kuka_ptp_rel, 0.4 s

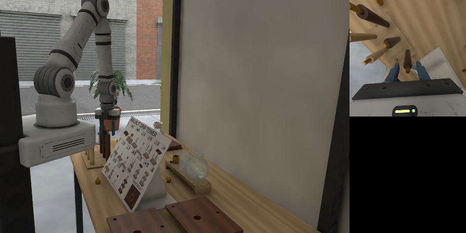R joints -15 35 139 -2 6 -13, 383 87 887, 0 -1 -100, 50 -87 0, 46. Torso joints 599. Base. Camera -542 -984 1293, 79 57 -22, 59 -81 3

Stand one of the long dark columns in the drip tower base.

PTP_REL {A1 0.00, A2 5.92, A3 -1.30, A4 -2.80, A5 -4.62, A6 2.81}
